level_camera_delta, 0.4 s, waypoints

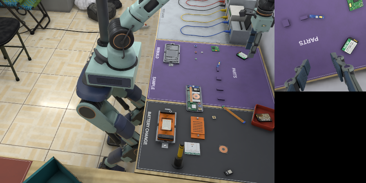R 523 734 990, -1 100 -1, 14 1 99, 54. Base. Camera 856, 0 72 70, 100 0 0

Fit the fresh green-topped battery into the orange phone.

R521531584500571499500 B500500500
